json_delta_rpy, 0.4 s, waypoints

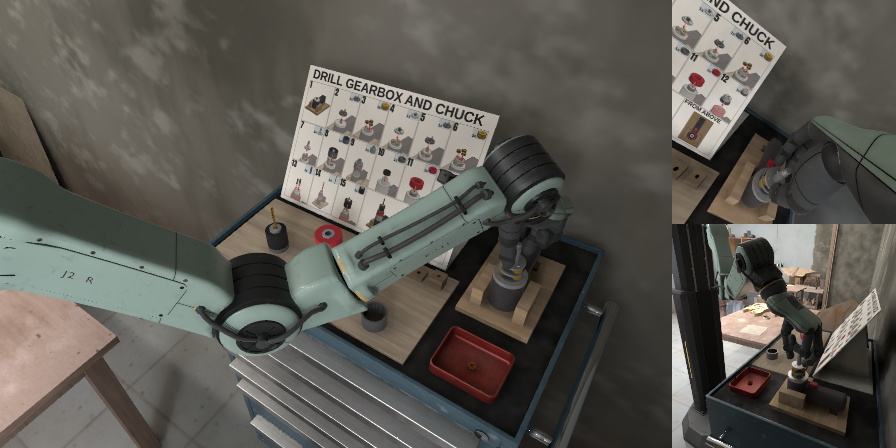R 709 -327 143, 0 0 -100, 100 1 0, 26, tips 20 34 149, 31 79 150, 8 79 150, -13 48 80. Base. Camera 130 -502 711, 53 52 -67, 67 -74 -5

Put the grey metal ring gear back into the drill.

{"arm": {"position": {"x": -3.1, "y": 2.9, "z": 31.3}, "rotation": {"roll": 0.0, "pitch": 0.0, "yaw": 0.8}, "thumb": {"thumb_x": 0.1, "thumb_y": -0.9, "thumb_z": 0.0}, "index": {"index_x": 0.0, "index_y": -0.3, "index_z": 0.0}, "middle": {"middle_x": 0.0, "middle_y": 0.2, "middle_z": -0.7}, "ring": {"ring_x": 0.0, "ring_y": 0.0, "ring_z": 0.2}}}
